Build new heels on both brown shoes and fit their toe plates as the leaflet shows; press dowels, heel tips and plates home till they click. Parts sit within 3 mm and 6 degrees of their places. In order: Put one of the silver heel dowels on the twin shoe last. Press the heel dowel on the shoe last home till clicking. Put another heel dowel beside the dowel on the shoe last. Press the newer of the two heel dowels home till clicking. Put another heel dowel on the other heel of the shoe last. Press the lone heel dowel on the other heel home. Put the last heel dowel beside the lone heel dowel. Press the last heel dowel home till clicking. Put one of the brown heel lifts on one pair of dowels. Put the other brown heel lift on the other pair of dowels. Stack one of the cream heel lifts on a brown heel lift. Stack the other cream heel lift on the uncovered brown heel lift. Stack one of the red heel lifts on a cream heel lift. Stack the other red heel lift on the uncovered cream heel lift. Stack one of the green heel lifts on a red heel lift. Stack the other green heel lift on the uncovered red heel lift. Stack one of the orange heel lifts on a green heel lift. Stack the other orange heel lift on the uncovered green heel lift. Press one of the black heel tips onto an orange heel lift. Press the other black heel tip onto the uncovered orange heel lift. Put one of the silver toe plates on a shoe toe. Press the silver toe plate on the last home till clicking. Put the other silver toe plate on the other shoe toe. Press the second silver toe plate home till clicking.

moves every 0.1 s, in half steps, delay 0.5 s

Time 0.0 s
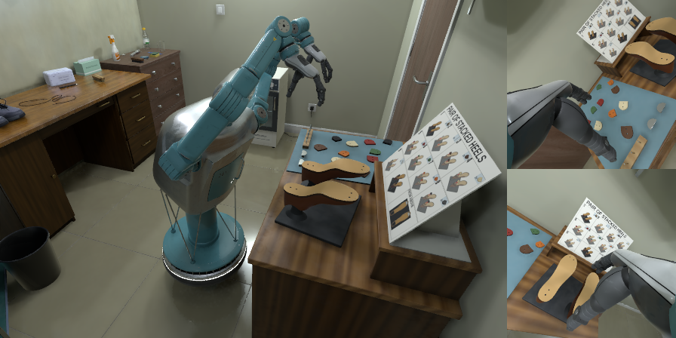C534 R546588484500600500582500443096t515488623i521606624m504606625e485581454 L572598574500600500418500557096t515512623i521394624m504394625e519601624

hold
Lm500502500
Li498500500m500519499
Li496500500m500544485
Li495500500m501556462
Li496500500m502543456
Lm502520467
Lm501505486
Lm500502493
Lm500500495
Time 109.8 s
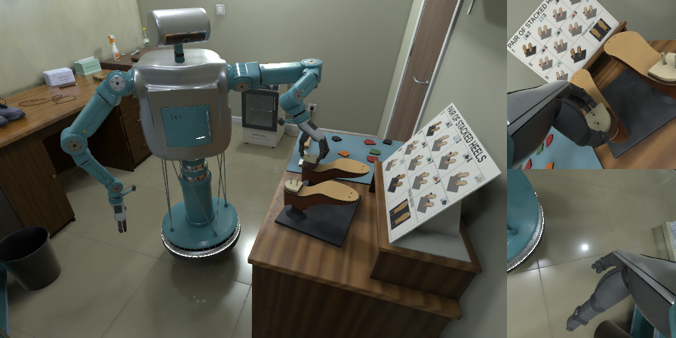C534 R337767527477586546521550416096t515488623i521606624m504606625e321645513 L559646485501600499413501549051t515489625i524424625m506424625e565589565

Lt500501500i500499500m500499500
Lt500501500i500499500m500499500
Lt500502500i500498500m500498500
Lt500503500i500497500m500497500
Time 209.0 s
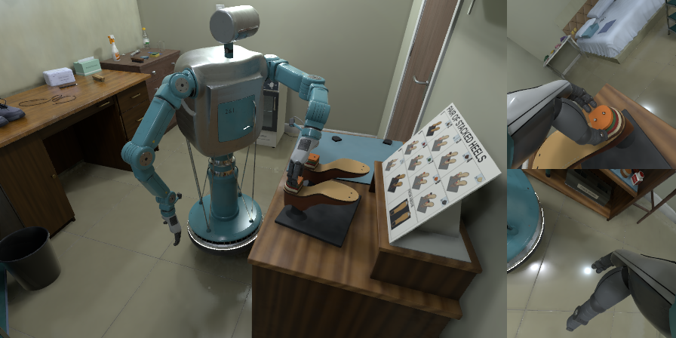C534 R403767504459586530557550435096t515488623i521606624m504606625e396645485 L540644447500600499546501589048t515485625i524422626m506422625e562598538

L561496623502514502500
L563498623502516500500t500499500
L563502623502516500500
L563504623502518500500
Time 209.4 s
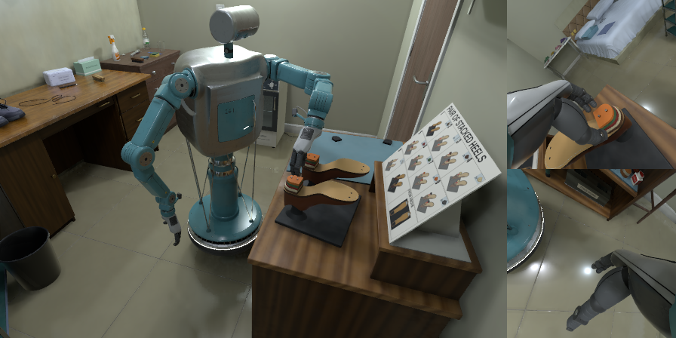C534 R403767504459586530557550435096t515488623i521606624m504606625e396645485 L543636454500600499547501588048t515485625i524422626m506422625e571594544

L563510623502518500500e538510615
L563514623504520501500m500501500e528508615
L561522621504520503500e518512613
L562530619502520502500e508514609
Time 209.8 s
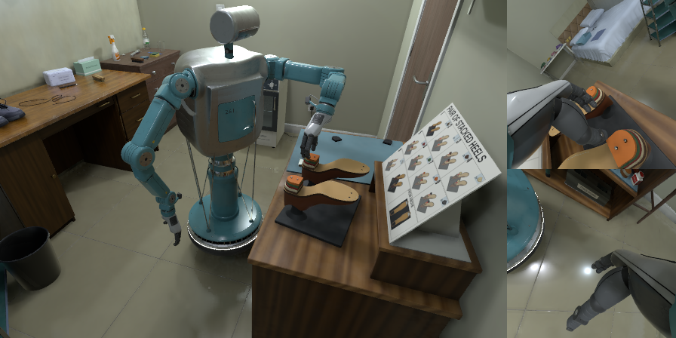C534 R403766504459586530557550435096t515488623i521606624m504606625e395645484 L556635478500600499555501584048t515485625i524422626m506422625e590595566

L560540619502520500500e501510608
L560542619502520500500i500501500
L560546617502522500500
L560546615502520500500
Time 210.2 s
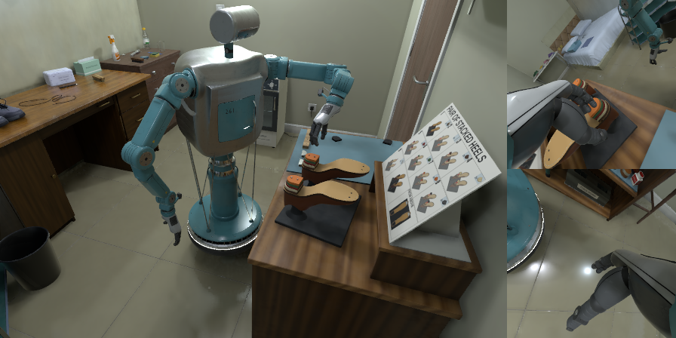C534 R403766504459586530557550435096t515488623i521606624m504606625e396645484 L569636503500600499565501576048t515484625i524422626m506422625e598597590

L560546617502520500500
L560546617502518500500
L558544614502518500500
L558544614502518500500
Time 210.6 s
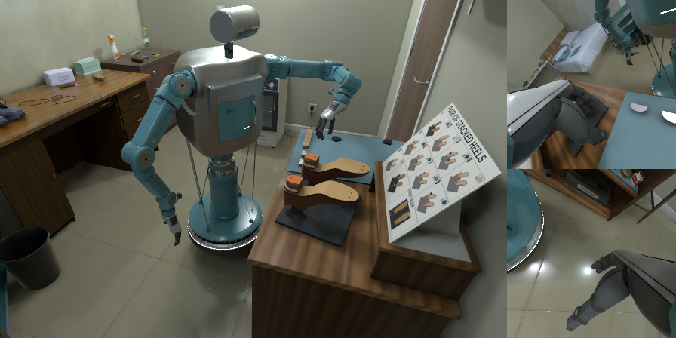C534 R403767504459586530557550435096t515488623i521606624m504606625e395645484 L581643527500600499575501566047t515484625i524422626m506423625e599600612

L558546614502516498500
L558546614502514498500
L558544614500514498500
L557542610500512500500
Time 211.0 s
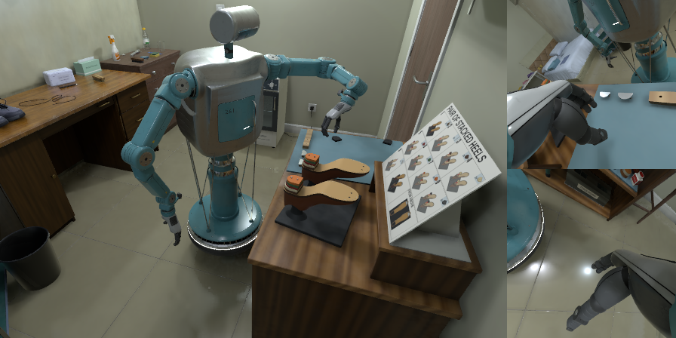C534 R403766504459586530557550435096t515488623i521606624m504606625e395645484 L594653551499600499583501555047t515484625i524423626m506423625e595600629

L545534588502508500500
L530524558502506498500
L513512529
L504504509
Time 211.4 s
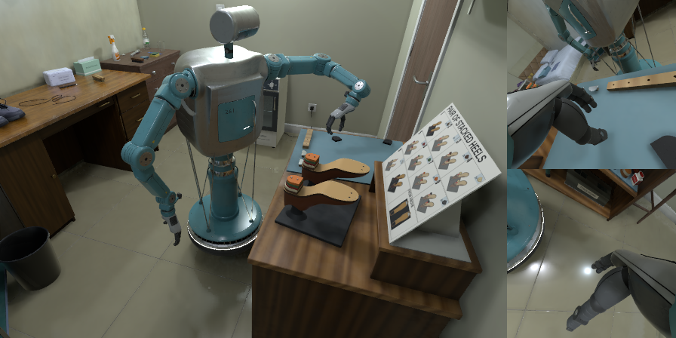C534 R403766504459586530557550435096t515488623i521606624m504606625e395645484 L606662575499600500589501545047t515484625i524423626m506423625e591599639

hold
hold
hold
hold
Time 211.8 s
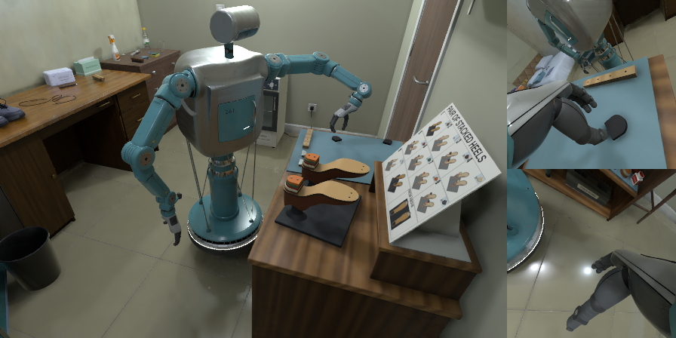C534 R403766504459586530557550435096t515488623i521606624m504606625e395645484 L615669593499600500592501539047t515484625i524423626m506423625e589598641

L500500500
L500510500
L496530499
L496546499
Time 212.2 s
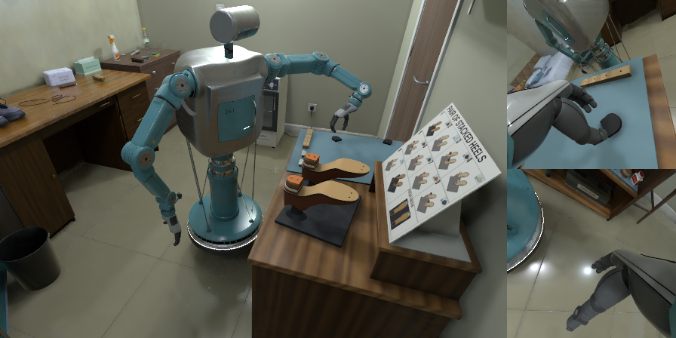C534 R403766504459586530557550435096t515488623i521606624m504606625e395645484 L616669595500600500592500539047t515484625i524423626m506423625e589598642

L498550502
L500542502
L500532500
L500522500
L500516500
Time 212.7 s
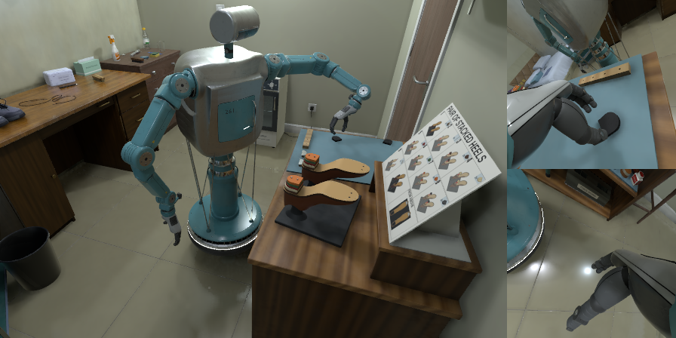C534 R403767504459586530557550435096t515488623i521606624m504606625e396645484 L615673594500600500592500539047t515484625i524423626m506423625e589599641

L500508500
hold
L500504500500500502500
Lt500499500
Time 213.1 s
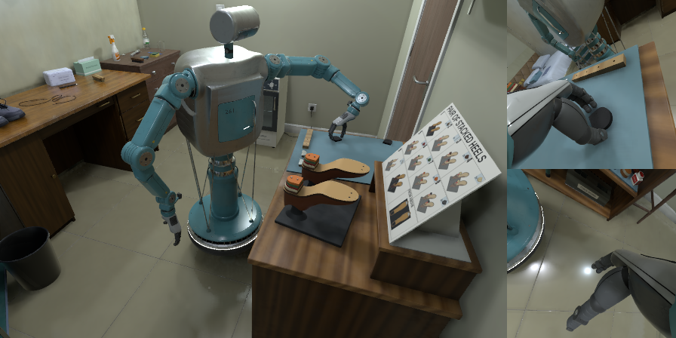C534 R403767504459586530557550435096t515488623i521606624m504606625e396645484 L615681595500600500592500539047t515484625i524423626m506423625e590602639

hold
Lt500497500i500503500m500503500
Lt500495500i500505500m500505500
Li500506500m500505500
Lt500494500i500506500m500505500
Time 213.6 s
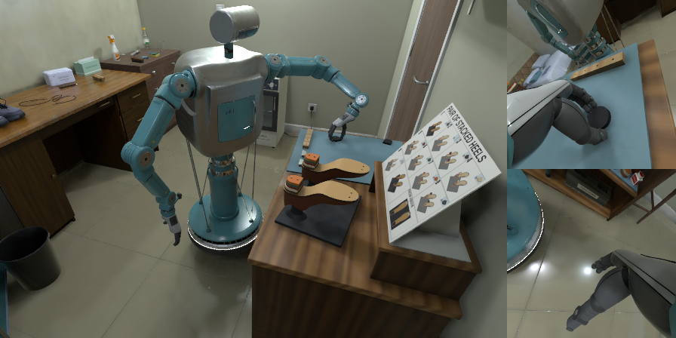C534 R403767504459586530557550435096t515488623i521606624m504606625e396645484 L616682595500600500592500539047t515484625i524423626m506423625e591603638

Li500506500m500505500
Lt500498500i500503500m500505500
L498506500t500496499m500501499
Lt500490498i499504499m500502499
Lt501485497i499506498m500504498
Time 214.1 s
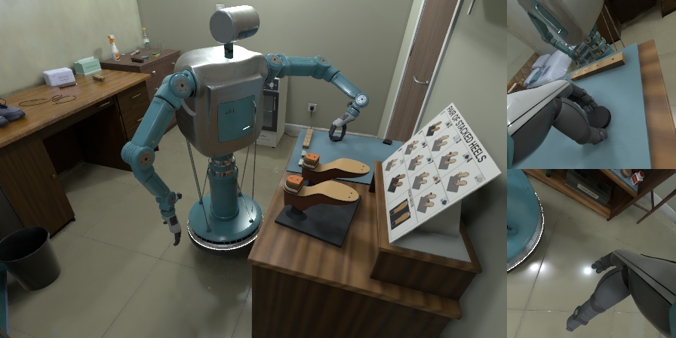C534 R403767504459586530557550435096t515488623i521606624m504606625e396645484 L616682595500600500592500539042t515484625i524427626m506427625e591603638

Lt501483497i499507498m500505498
Li499508498m500506498
hold
hold
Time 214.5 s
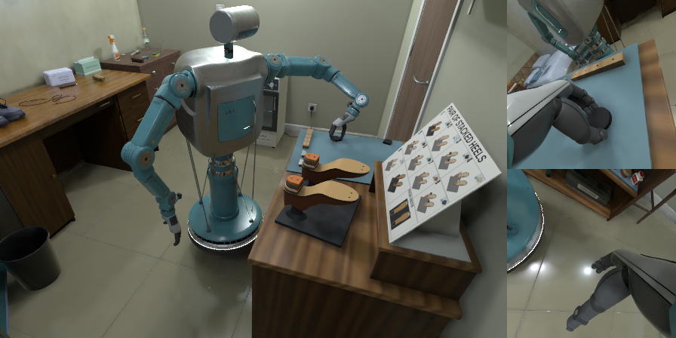C534 R403767504459586530557550435096t515488623i521606624m504606625e396645484 L616682595500600500592500539039t515484625i524430626m506430625e591603638

hold
L498482500
L497460493
L486450467500496500500
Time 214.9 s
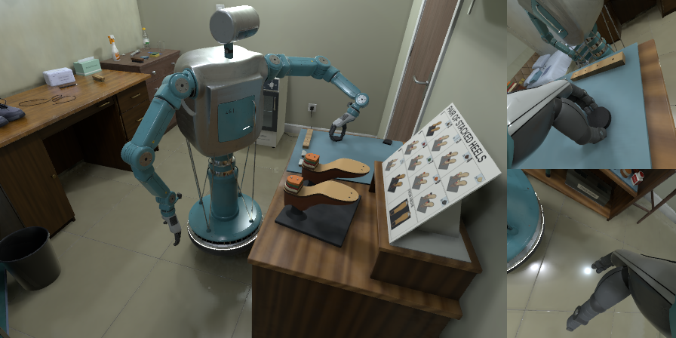C534 R403767504459586530557550435096t515488623i521606624m504606625e396645484 L616682595500600500592500539037t515482624i524430625m506430625e591603638

L471454436500492500500
L460454409500490500500
L456452396500486500500e509496483
L453450390498484502500e513494476
L453448390498482502500
L451450391500482502500
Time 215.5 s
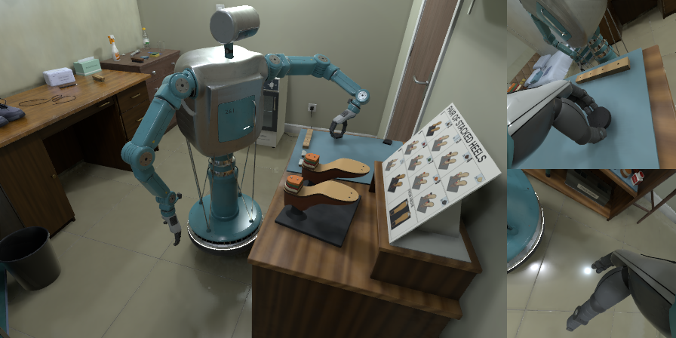C534 R403766504459586530557550435096t515488623i521606624m504606625e395645484 L614676592499600500592500540037t515482624i524430625m506430625e590601640

L451450391500480500500
L451450391498478500500
L453448390498478502500
L453448392498478502500
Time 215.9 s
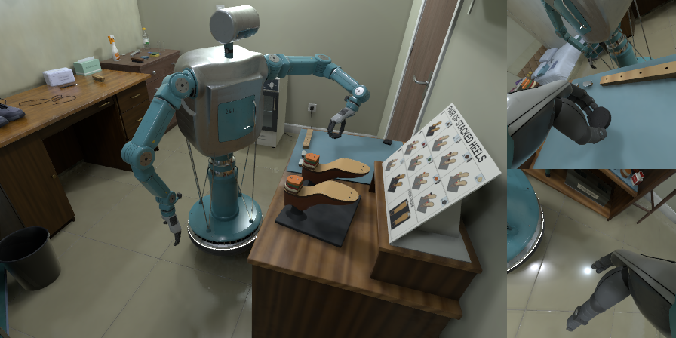C534 R403766504459586530557550435096t515488623i521606624m504606625e396645485 L605666572500600500588500548037t515482624i524430625m506430625e592600636

L453450392500478500500e518494426
L453448392500478500500e515488419
L453450390498478502500e510488412
L451452389498480502500e505488407
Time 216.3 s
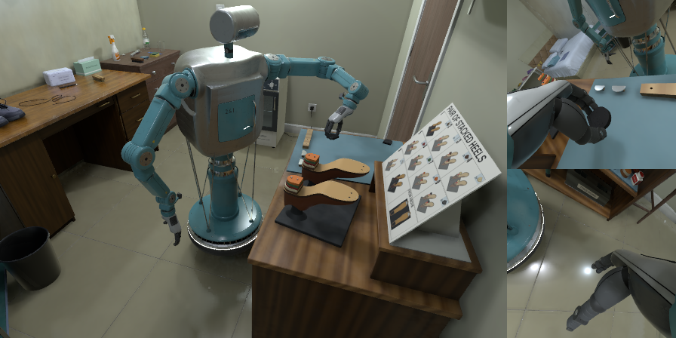C534 R403766504459586530557550435096t515488623i521606624m504606625e396645485 L595656549500600500580500560037t515482624i524430625m506430625e595601627

L451458389498480500500e499482404
L452466387500480500500
L450474385498482500500
L448488383498484500500
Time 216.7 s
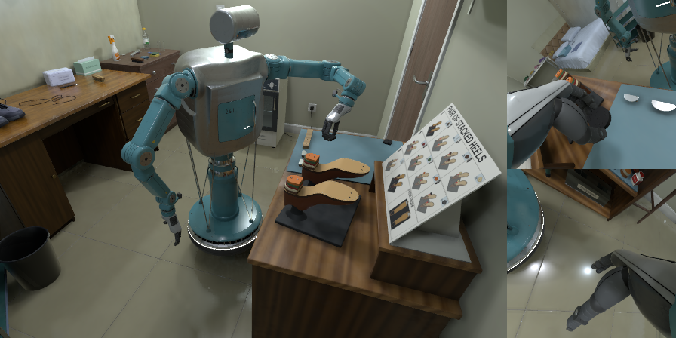C534 R403766504459586530557550435096t515488623i521606624m504606625e396645484 L585645526500600500570500572037t515482624i524430625m506430625e599600612

L450498387498486500500
L462502410500490500500
L474502440
L489504472498498500500
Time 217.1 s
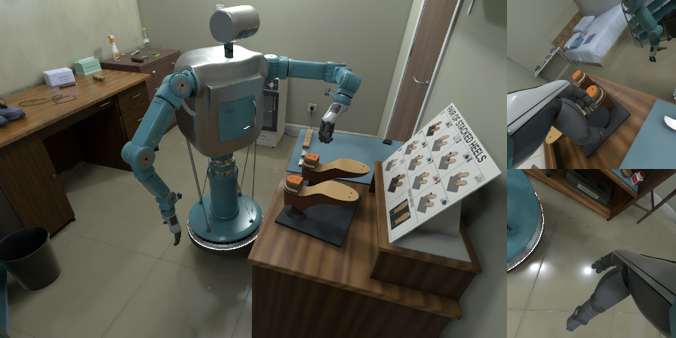C534 R403766504459586530557550435096t515488623i521606624m504606625e396645485 L575636503499600500559500581037t515482624i524430625m506430625e599597591

hold
hold
L502500500
hold
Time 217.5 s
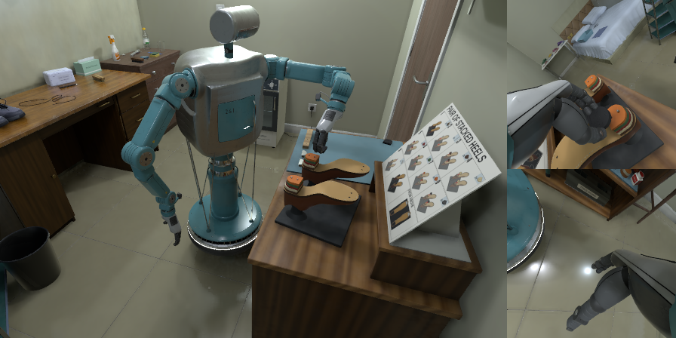C534 R403767504459586530557550435096t515488623i521606624m504606625e396645485 L565635481499600500551500586037t515482624i524430625m506430625e592595570

hold
hold
L494506513e508494514
L487514528
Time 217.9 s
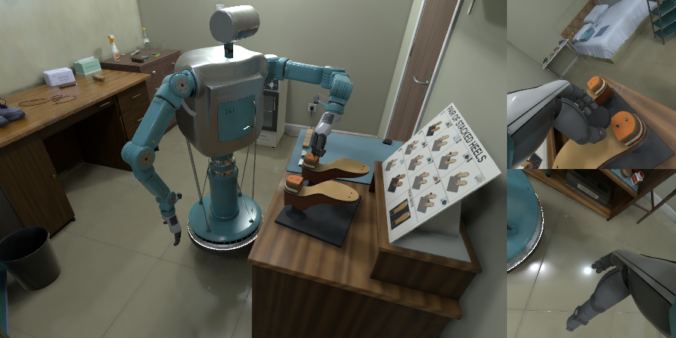C534 R403766504459586530557550435096t515488623i521606624m504606625e396645485 L563635477499600500550501587037t515482624i524430625m506430625e590596567

L484516534
L486516530t502485498
L493516517
L497518508
L500518500
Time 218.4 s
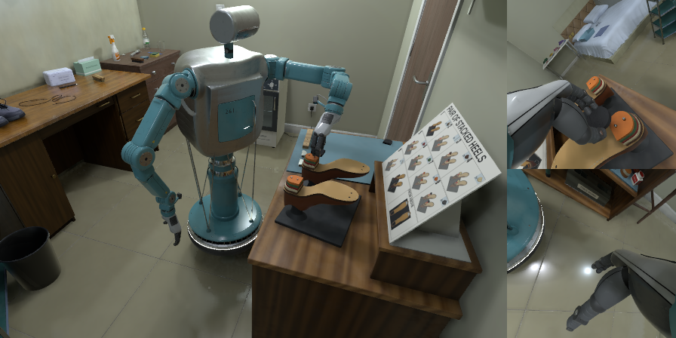C534 R403767504459586530557550435096t515488623i521606624m504606625e396645485 L562636479499600499550501587037t515482624i524430625m506430625e591595568

L500516500
L500510500
hold
hold
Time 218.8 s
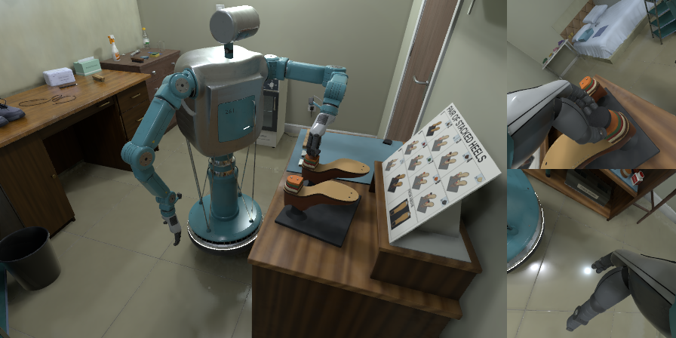C534 R403766504459586530557550435096t515488623i521606624m504606625e395645484 L560639484499600499550501587037t515482625i524430625m506430625e593596573

hold
L500502500t502475494i498512497m499510497
L500504500t503463488i498519495m499517494
L500508500t504460485i497521494m499518493
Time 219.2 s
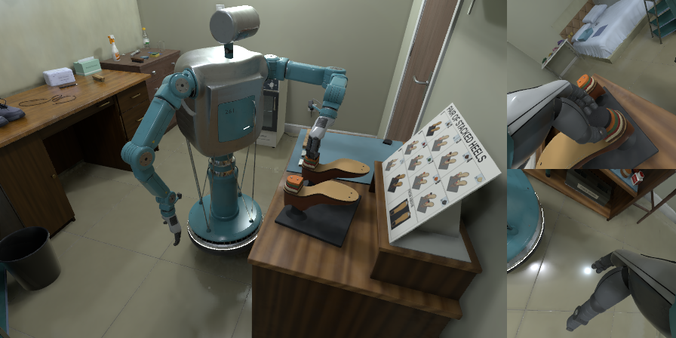C534 R403766504459586530557550435096t515488623i521606624m504606625e395645484 L560642484499600499550501587037t516482625i524430625m506430625e593598573

L500510500t504459485i497522493m500519493
L500514500
L502518500
L502522500
L500524500
L500524500
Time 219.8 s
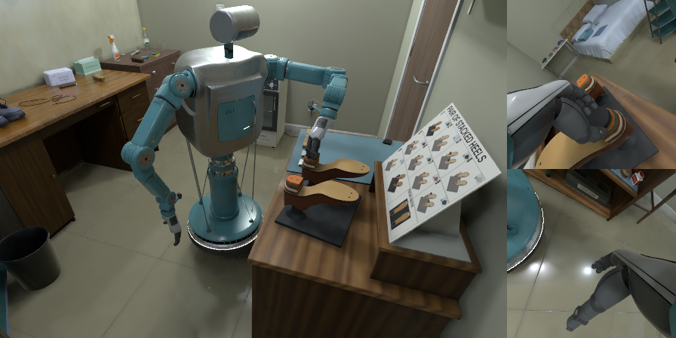C534 R403766504459586530557550435096t515488623i521606624m504606625e395645484 L560642484499600499550501587035t516481624i524430625m506431625e593598573

hold
hold
hold
L502512500
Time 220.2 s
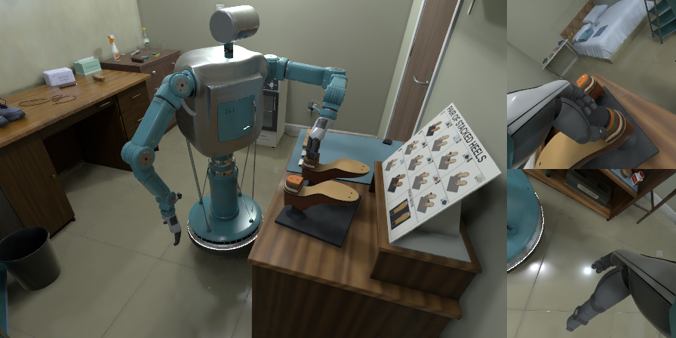C534 R403766504459586530557550435096t515488623i521606624m504606625e396645484 L560643484499600499550502587035t516481625i523431625m507431625e593599573

L502504500t502468490i499516496m499514495
L500500500t501489498i500506499m500505499
L500498500t500501500i499500500m500499500
L500498500t500501500i499499500
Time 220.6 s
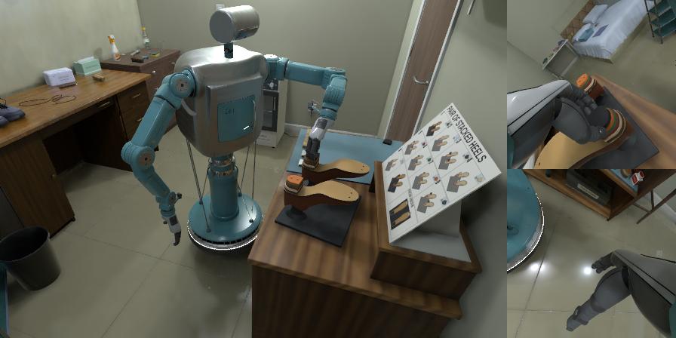C534 R403767504459586530557550435096t515488623i521606624m504606625e396645484 L560643484499600499550502587035t516481625i523431625m507432625e593599573

L502498500t500501500i499498500m500498500
Lt500502500i500498500m500498500
Lt500504500i500495500m500494500
Lt499502500i500495500m500494500
